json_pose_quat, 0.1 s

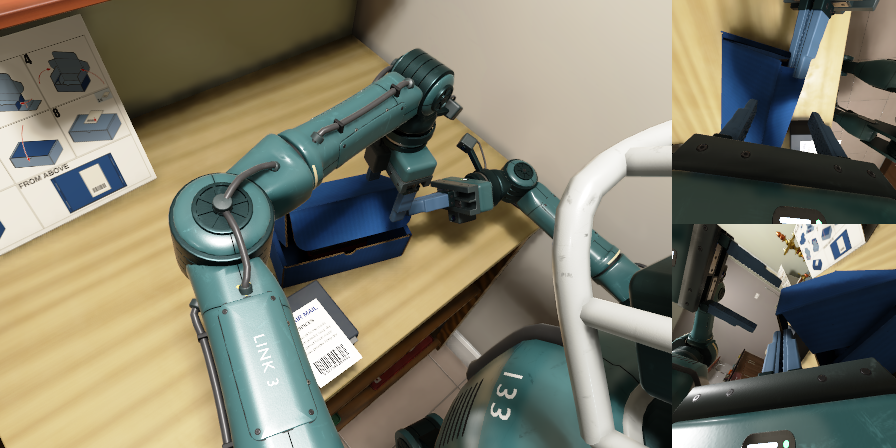R 435 -154 143, 15 99 0, 72 -11 -69, 2. L 449 -101 192, 1 -1 -100, -99 13 -1, 72. Base. Camera 113 270 758, 45 -39 -80, -50 -85 13
{"right": {"position": [0.435, -0.154, 0.143], "rotation": [0.628, -0.667, -0.230, -0.329], "gripper": 0.002}, "left": {"position": [0.449, -0.101, 0.192], "rotation": [0.001, 0.661, -0.750, 0.008], "gripper": 0.072}, "base": [0.000, 0.000, 0.000]}

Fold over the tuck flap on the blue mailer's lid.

{"right": {"position": [0.428, -0.152, 0.150], "rotation": [0.666, -0.690, -0.146, -0.244], "gripper": 0.003}, "left": {"position": [0.449, -0.102, 0.175], "rotation": [-0.002, 0.651, -0.759, 0.000]}}
